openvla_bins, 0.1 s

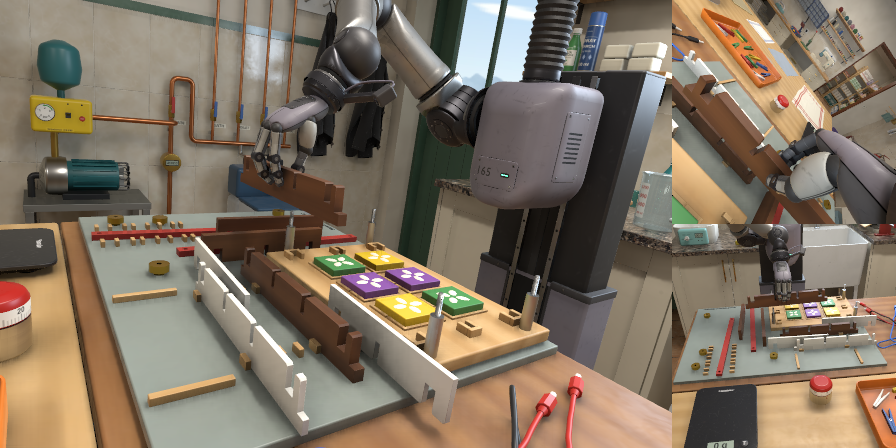R -69 -63 614, -13 96 25, -84 3 -55, 11, tips 13 30 104, 18 49 106, 4 57 105, -10 50 102. Base. Camera 261, 12 -96 -25

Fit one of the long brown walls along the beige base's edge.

143 133 118 128 128 128 0 128 128 128 128 128 128 128 128 128 128 128 128 128 128 128
